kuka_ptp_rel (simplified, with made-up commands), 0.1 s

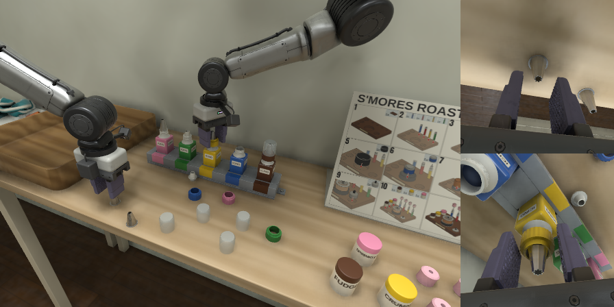R joints 41 8 -118 91 36 -67 -132, 205 26 113, 0 0 -100, -87 50 0, 42. L joints -26 36 -62 98 -9 -56 72, -16 192 51, 0 0 -100, 0 -100 0, 32. Torso joints 727. Base. Camera -349 -199 422, 82 25 -51, 33 -94 6

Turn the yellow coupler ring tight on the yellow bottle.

R: GRIP(29.9)
